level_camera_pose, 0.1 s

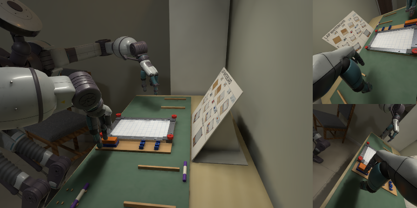R -214 380 687, 1 100 0, 16 0 99, 19, tips 21 30 153, 23 86 155, 9 54 92. L -49 336 1154, -1 100 0, -66 0 75, 49, tips 21 -11 153, 22 -106 155, 9 -54 92. Base. Camera 1242, -1 34 94, 100 4 0
R446595422501600500516500599019t500500500i500500500m500500500 L488584538499600500434500575049t500500500i500500500m500500500 B500500500

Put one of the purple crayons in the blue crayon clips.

R446595421501600500516500599023t500496500i499504500m500500499
